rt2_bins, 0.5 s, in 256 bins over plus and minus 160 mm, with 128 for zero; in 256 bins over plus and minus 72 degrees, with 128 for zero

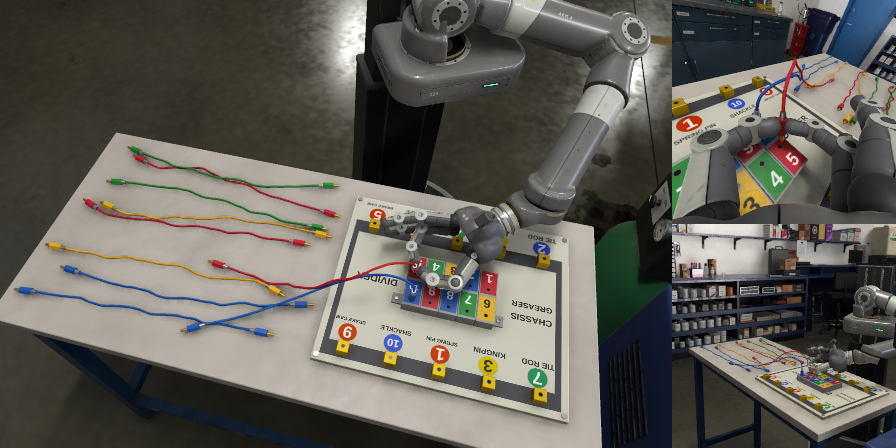R 481 -158 81, 17 -94 -29, -96 -22 16, 4, tips 0 -16 158, 30 95 176, 0 11 161, -30 95 176. Base. Camera 910 -408 919, -55 12 -83, 22 97 0

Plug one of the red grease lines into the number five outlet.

0 127 130 116 128 128 128 255 128 128 128 128 128 128 128 128 128 128 128 128 128 128 128
